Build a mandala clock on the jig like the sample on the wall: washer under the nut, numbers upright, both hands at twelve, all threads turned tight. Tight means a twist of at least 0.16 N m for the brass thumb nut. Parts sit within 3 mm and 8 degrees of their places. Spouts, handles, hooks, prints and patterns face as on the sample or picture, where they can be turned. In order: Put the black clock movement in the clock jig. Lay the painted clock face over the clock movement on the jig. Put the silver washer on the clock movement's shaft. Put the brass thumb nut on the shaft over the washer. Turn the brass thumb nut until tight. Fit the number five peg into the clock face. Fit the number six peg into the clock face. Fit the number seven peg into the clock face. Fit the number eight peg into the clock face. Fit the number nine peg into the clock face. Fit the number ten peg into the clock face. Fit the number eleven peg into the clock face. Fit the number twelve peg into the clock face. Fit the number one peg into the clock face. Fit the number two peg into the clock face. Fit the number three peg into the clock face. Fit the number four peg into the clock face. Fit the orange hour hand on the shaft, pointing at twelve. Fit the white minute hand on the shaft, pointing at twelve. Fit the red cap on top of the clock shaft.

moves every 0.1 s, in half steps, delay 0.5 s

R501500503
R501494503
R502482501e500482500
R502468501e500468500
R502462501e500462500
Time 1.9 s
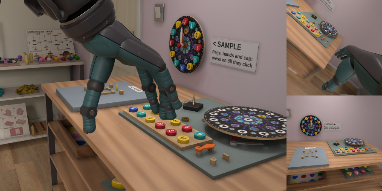C516 R494533354501600500583500556093t515490622i521603619m504605623r487605619l472601598e450487344

R501470503e500470500
Re500484500
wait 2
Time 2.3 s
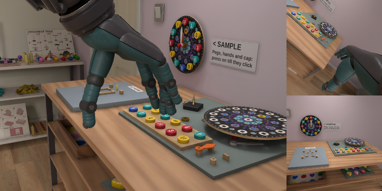C516 R494530354501600500583499556093t515490622i521603619m504605623r487605619l472601598e450486344

hold
hold
B501500500
B509498500
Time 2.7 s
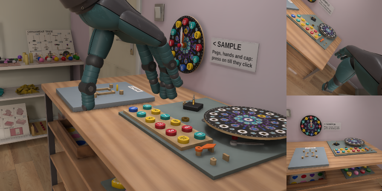C516 R494525354501600500583499556093t515490622i521603619m504605623r487605619l472601598e450480344

B523494501
B538490501
B548488502
B551487502
B546488502
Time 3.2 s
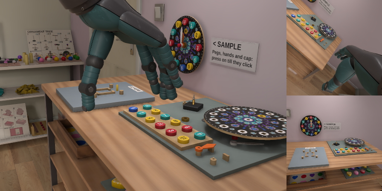C516 R494525354501600500583499556093t515490622i521603619m504605623r487605619l472601598e451480345

B536491501
B520495500
hold
hold
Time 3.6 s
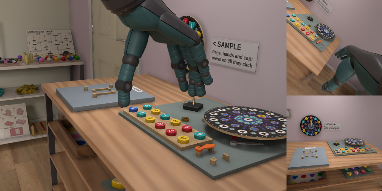C516 R508525359501600500583499556093t515490622i521603619m504605623r487605619l472601598e464480350

hold
hold
hold
R504502521500498500500t500503500i500497501m500497500r500497500l500498501
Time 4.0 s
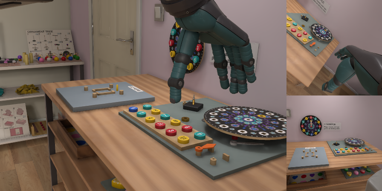C516 R524526366500600500582500557093t515490622i521603619m504605623r487605619l472602598e479480355

R507502544500496500500t500507500i500494502m500493500r500493500l500495503
R514504580500494500500t500510500i500491503m500490500r500490500l500493504
R518508607500492500500i500494502m500494500r500493500l500496502
R520512623500490500500t500512501i500495501m500497500r500495500l500496502
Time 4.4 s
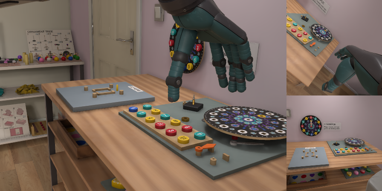C516 R523525365501600500583499556093t515490622i521603619m504605623r487605619l472602598e479480355

R522512629500488500500t500501500i500499500m500499500r500500499l500499500
R523514631500488500500t500502500i500497501m500496500r500497500l500497501
R522516629500488500500t501512499i500493501m500494500
R521520630502488501500t502528497i499486502m500490500
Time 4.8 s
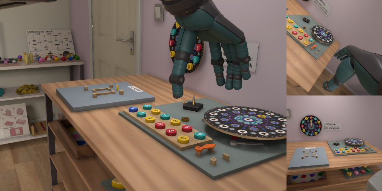C516 R525526377501600500581499559084t515498622i521596621m504597623r488597620l472596601e481481367

R521522630502490501500t500498500i499500500m500499500l500503499
R521524630503490499500i500505499l501498501
R521524630503488499500l501498501
R524528629500488500500l500498501
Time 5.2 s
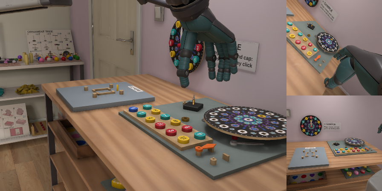C516 R528528400500600499576500565077t515503622i521594622m504595623r488595619l472594602e485482383

R524530629500488500500
R522532629503488499500
R521534626503490499500
R522534624502490501500
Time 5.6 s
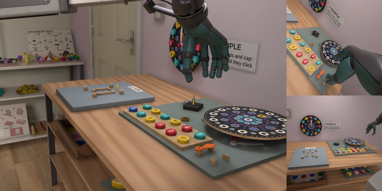C516 R532533428500600499571500571064t515511623i520589623m504590623r488592620l472594602e491486404

R522536624500488500500
R522540624501488498500
R523540622503490499500
R521542621502490501500
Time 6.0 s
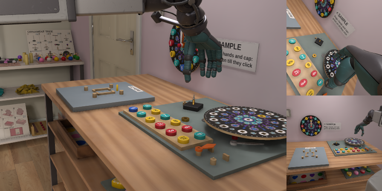C516 R537539455500600499564501577074t515503622i521592622m504592623r488592620l472592603e498491426

R521542615502490501500
R517540594503490499500
R513536566
R508524534501496498500
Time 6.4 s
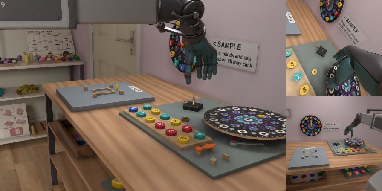C516 R541546481500600499558501582074t515503622i521592622m504592623r488592620l472592603e505497447

R504514512500498500500
R502506501
hold
hold
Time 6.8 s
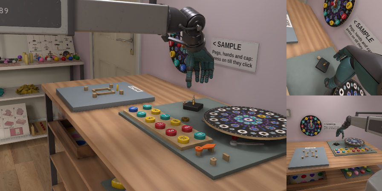C516 R545556507500600500551501586074t515503622i521592622m504592623r488592620l472592603e513506470

hold
hold
hold
hold
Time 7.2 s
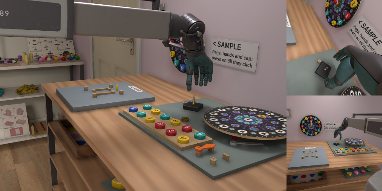C516 R546559510500600499550501587074t515503622i521592622m504592623r488592620l472592603e513508472

R502508501
R501520503
R502536505
R504548506
R504556506
R504556506
R502548505
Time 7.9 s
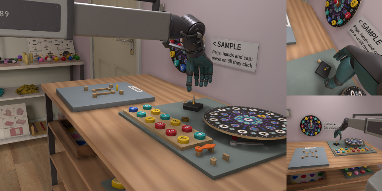C516 R546560510500600500550500586074t515503622i521592622m504592623r488592620l472592603e514508472

R501538503
R500526500500502500500
R501518498
hold
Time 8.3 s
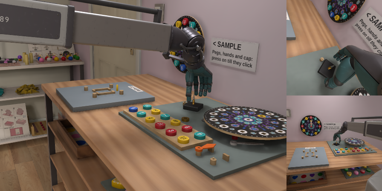C516 R546570511500600500550501587074t515503622i521592622m504592623r488592620l472592603e514516473

hold
Rt500503500i500492501m500498500r500499500l500499501
Rt500507500i500489501m500494500r500496500l500496502
Rt500510500i500490501m500491500r500492500l501493502
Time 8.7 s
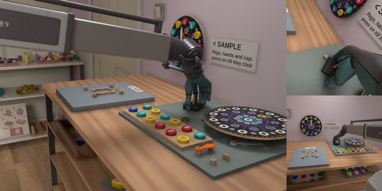C516 R546578512500600500551501586074t515503622i521592622m504592623r488592620l472592603e514524474

Rt500507500i500498500m500497500r500491500l501495501
R502502501t501513499i500493500m500498500r500492500l500495502
Rt502526495i500485499m500494499l500496501
Rt503535491i499478498m500490499r500497500
Rt502533491r500494499
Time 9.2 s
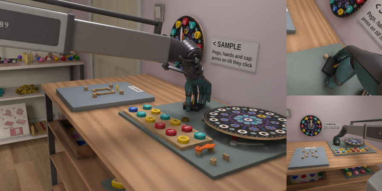C516 R546578512500600500551500586068t515505622i521586623m504591623r488591620l472590604e514525474

Rt502534489i499474496m500491499l500497501
Rl500497501
Rt501531491i500475497m500492499
R501500498t501527493i500480498m500494499
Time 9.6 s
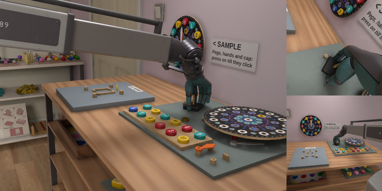C516 R546578512500600500551501586055t516514622i521582623m504585623r488583620l472583606e514525474

R501494498t500523494i500483498m500496499
R500484500t500518496i500486499m500497500r500496500
R497466503t499510498i500490499m501500500r500498500
R489454506500502500500t498504499i500494500m500502500
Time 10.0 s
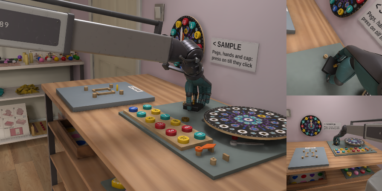C516 R546578512500600500551500586052t516515622i520581623m504582623r487582619l472579607e514525474

R463454517500508500500t498503499
R433460530500512500500t499505499i500493500r501498500
R408468544500516500500t499509499i500490500m500498500
R394476551500520500500t500515497i500488499m500496500
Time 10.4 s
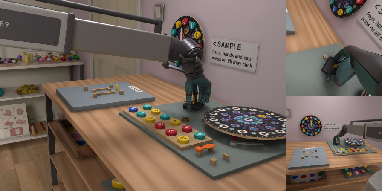C516 R546577512500600500551501586053t516514622i521581623m504582622r487582619l473579607e514523474

R386482554500522500500t500517497i500487499r500497500
R384484553500522500500t501518497
R386488554500520500500t501516497i500488499
R386492554499520502500t501515498i500489500m500498500
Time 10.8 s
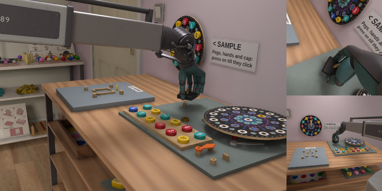C516 R536567517500600500556500583055t515513622i521581623m504584622r488582619l473579607e500514479

R385494556499520502500t501513498i500490500m500499500
R386496554500522500500t501512498
R387498552500522500500t502514497i499489499
R387502552499522502500t502519497i499487499m500497500
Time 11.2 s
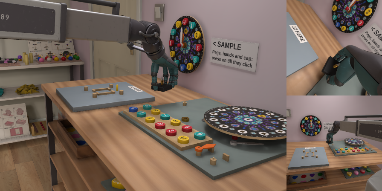C516 R515563527500600500567500574054t514513622i521580623m504582623r488582619l473579607e480512487

R391510552499520502500t502520496i499486498m500496499r500497500
R399520549501520503500t501519496i500486499m500497499
R422532537502516501500t501517497i500487499
R447538523500510500500t500514498i500489500m500499500
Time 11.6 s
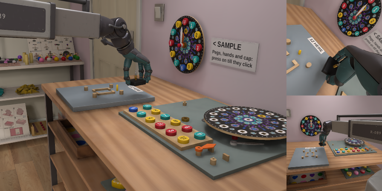C516 R487562540500600500579500561054t515513622i521581623m504582623r488582619l473579607e450510501

R474530511499506502500t500513498i500489500
R494514504t500512498r500498500
R502506501t500514498i500488499
R503502499t501518497i499486499m500497500r500497500
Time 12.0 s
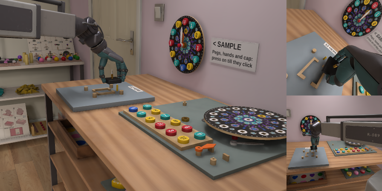C516 R464565551500600500587500549053t515513622i521581623m504582622r488582619l473579607e430514512

Rt501520496m500496499
Rt501519497
Rt501517497i500487499m500498500
hold
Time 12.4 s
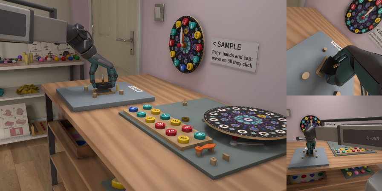C516 R459570553499600500589501545054t515513622i521581623m504583623r488582620l473579607e427517514

Rt500516497i500488499
Rt500515497
Rt500514497i500489499r500498500
Rt500513498i500490500m501499500
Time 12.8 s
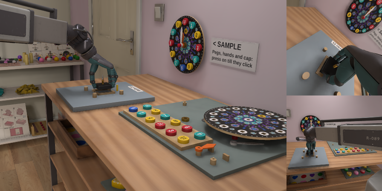C516 R459571553499600500589501545053t515513622i520581623m504582622r487582620l473579607e427517514

Rt500511498
Ri500491500
Rt500512498i500489499
R503498499t500517497i500487499m500497499
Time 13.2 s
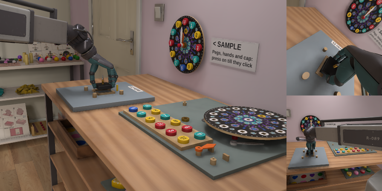C516 R459571553499600500589501545054t515513622i521581623m504582623r487582620l473579607e427517514

Rt500518497i499486499
Rt500516497i499487499
Rt501515497i499488499
Rt501514498i500489499m500498500
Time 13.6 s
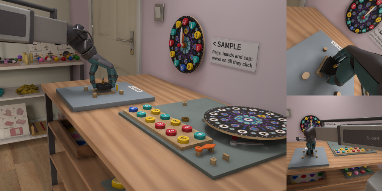C516 R459571553499600500589501545054t515513622i521581623m504583623r487582620l473579607e427517514

R503502499t501513498m500499500
R504506500t500512498i500490500
R504510500t500511498
R503510499t500510499
R503510499t500512498
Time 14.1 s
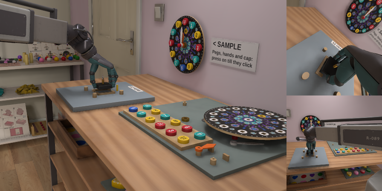C516 R459571553499600500589501545053t515513622i521581623m504582622r487582620l473579607e427517514

R504506502t501516497i500487499m500497500
Rt501519496i500486498
R501500503t501520496i500486499r501497500
R497500501t501519496i499487499
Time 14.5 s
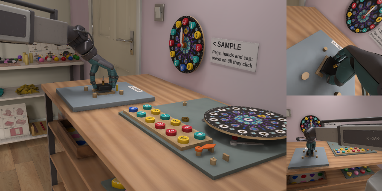C516 R459572553499600500589501545054t515513622i521581623m504583623r487582620l473579607e427519514

R498500499t501515497i499489499
R499502497t501512498i500490499m500498499r500498500
R500502494t501511498
R504502495t501510499i500490500m500498500
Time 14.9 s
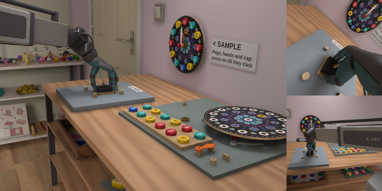C516 R460573553499600500589501545053t515513622i521580623m504582623r487582620l473579607e428519515

R506500496t500509499i500490500
R507500499m499499500
R506502502t500511498
Rt500512498
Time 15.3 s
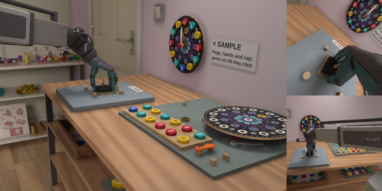C516 R459574553499600500589501545054t515514622i521581623m504583623r488582620l473579607e427520515

R500504500
hold
R500506500t500513498i499490499
Rt500506499i500495500r500499500
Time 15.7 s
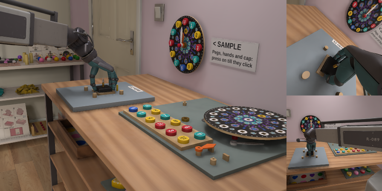C516 R460574553499600500589501545054t516513622i521581623m504582622r488582620l473579607e428520514

R501506498t500499500i501500500r501500500
Ri500501500m500501500r500501500l500501500
Rt500499500r500501500
Rt500499500i500501500m500501500r500502500l500502500
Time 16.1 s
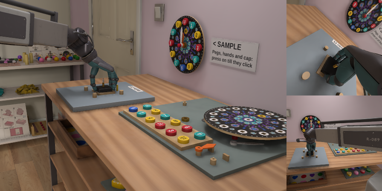C516 R460574553500600500589500545054t515513622i521581623m503582622r488582620l473579607e427520514

Rt500499500i500501500m500502501r500502500l500502500
Rt500495500i500505500m500506501r500505500l500505499
Rt500495500i500506500m500509502r500506500l500509498
Rm501511502l500509497
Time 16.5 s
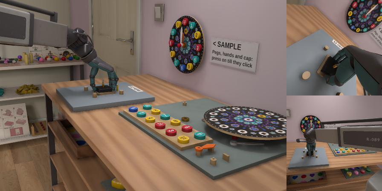C516 R459574553500600500589500545057t516511622i521582623m503583622r488583620l473579607e427520514

Rm501512502
Rm501507500
Rm500499500r499500500
Rm500495500
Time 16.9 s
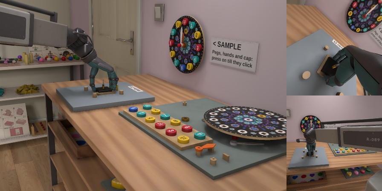C516 R459574553500600500589500545061t515508622i521585623m503583621r488586620l472583606e427520514

Rm500495500
hold
hold
R502490501m500498500
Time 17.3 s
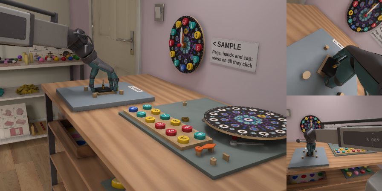C516 R459575553499600500589501545072t515505622i521589623m504595623r488590620l472590604e427521514

R503476499
R506458496500502500500
R513444490t500498500i500502500m500502500r500503500l500502499
R533442473500502500500t500494500i500506499m500506500r500506500l500505498
R555450451500504500500
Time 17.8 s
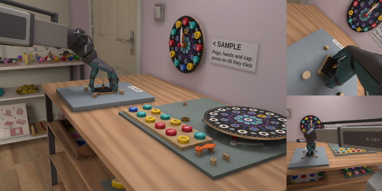C516 R459575553499600500589501545070t515505622i521589623m504591623r487589620l472590604e427520514

R578464433500508500500
R592478421500508500500
R599488414500508500500
R602492413500508500500
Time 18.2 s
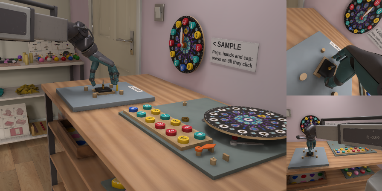C516 R461565552499600500590501545070t515505623i521590623m504590623r487591620l472591603e430511512

R602494413500508500500
R601496414500510500500
R599496414498510499500
R599496414498508499500
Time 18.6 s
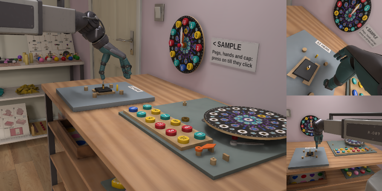C516 R475558540499600500591501541080t515500623i521595622m504595623r487595620l472595602e439507503

R602498413499508497500
R601500414501508498500
R599502414500508500500
R599504414498510499500
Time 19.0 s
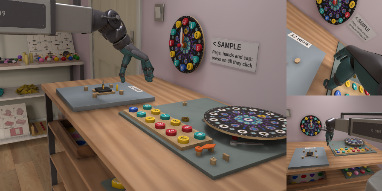C516 R496557521499600500594501535081t515499622i521595622m504595623r487595620l472595602e456506488

R599508414499510497500
R602510413501508498500
R601510414500508500500
R599512414498508499500
